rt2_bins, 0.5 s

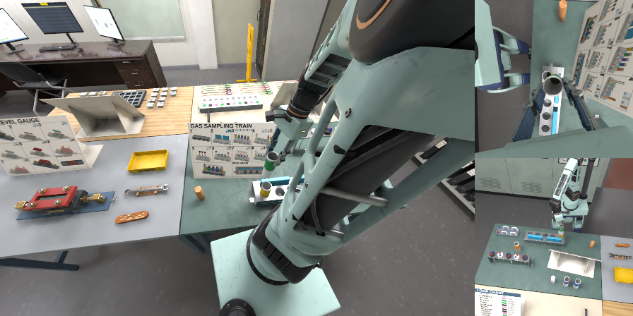R 306 -116 299, -3 22 -98, 98 17 1, 43. Base. Head -16 52. Camera -8 114 754, 59 -17 -79, -28 -96 0

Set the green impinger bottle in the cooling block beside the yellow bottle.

0 96 84 78 127 129 98 203 128 128 128 128 128
